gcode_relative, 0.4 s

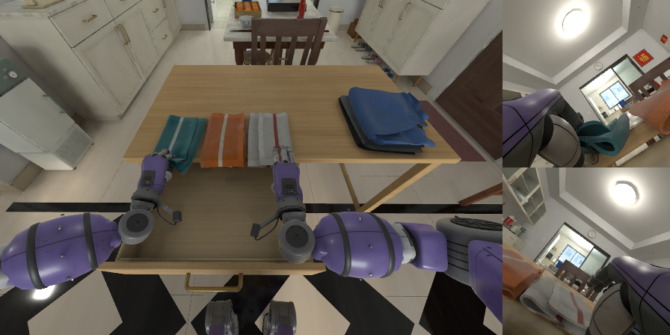R 478 -76 790, 74 -1 -67, 67 0 74, 96, tips 15 -12 123, 21 106 124, 4 106 126, -13 107 122. L 524 250 774, 80 0 -60, -60 0 -80, 3, tips 16 -36 125, 22 -54 126, 9 -54 126, -13 -48 121. Base. Head 0 54. Camera 182 0 1214, 58 0 -81, 0 -100 0

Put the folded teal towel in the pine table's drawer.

T2 G91 G1 X-35.3 Y-0.3 Z-0.8 A0.0 B8.9 C0.0 S0.0
